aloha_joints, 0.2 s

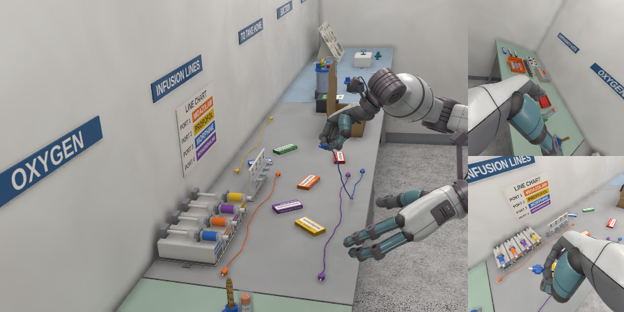R joints 99 63 -47 125 -121 98 -55, 709 -289 309, 43 48 -77, 48 -84 -25, 0, tips 24 46 133, 28 66 136, 9 55 83. L joints 84 64 -27 143 43 -98 143, 638 267 380, 75 -49 -44, -46 -87 18, 119, tips 21 13 152, 30 -130 154, 6 -130 154. Torso joints 408. Base. Camera 733 1191 907, 16 -91 -38, -99 -14 -7
[1.466, 1.121, -0.476, 2.504, 0.751, -1.712, 2.499, 1.00, 0.021, 0.013, 0.152, 0.030, -0.130, 0.154, 0.006, -0.130, 0.154, 1.736, 1.101, -0.816, 2.173, -2.107, 1.713, -0.954, 0.00, 0.024, 0.046, 0.133, 0.028, 0.066, 0.136, 0.009, 0.055, 0.083, 0.408, 0.000, 0.000, 0.000]

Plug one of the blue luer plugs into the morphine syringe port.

[1.462, 1.124, -0.473, 2.504, 0.753, -1.707, 2.499, 1.00, 0.021, 0.013, 0.152, 0.030, -0.130, 0.154, 0.006, -0.130, 0.154, 1.895, 0.961, -0.909, 2.056, -2.044, 1.846, -0.809, 0.00, 0.025, 0.050, 0.131, 0.029, 0.062, 0.134, 0.009, 0.055, 0.084, 0.408, 0.000, 0.000, 0.000]
